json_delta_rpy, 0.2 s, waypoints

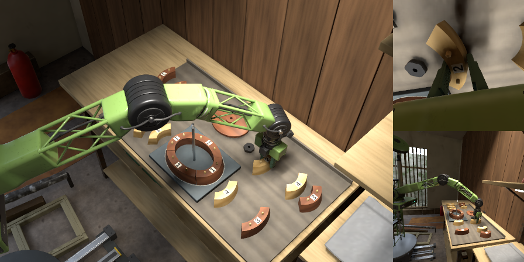R 1122 -78 29, 0 0 -100, 41 -91 0, 34. Base. Camera 575 -903 1372, 20 61 -77, 94 -33 -2

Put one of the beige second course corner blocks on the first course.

{"arm": {"position": {"x": -2.5, "y": 1.6, "z": 10.0}, "rotation": {"roll": -0.4, "pitch": 0.1, "yaw": -0.5}, "grip": 0.19}, "base": {"forward": -0.2, "left": -0.1, "turn_left": 0.0}}
